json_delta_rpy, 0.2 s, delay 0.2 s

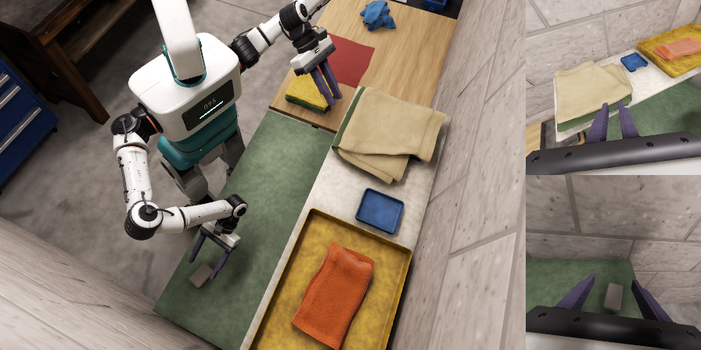R 449 -344 134, 15 -79 -60, -98 -19 1, 86. L 434 259 509, 71 3 -71, 4 -100 0, 22. Base. Camera 753 -332 1298, -32 30 -90, 69 72 -1

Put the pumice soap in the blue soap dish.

{"right": {"position": {"x": -2.2, "y": -5.1, "z": -17.9}, "rotation": {"roll": -0.2, "pitch": -0.1, "yaw": -1.9}}}
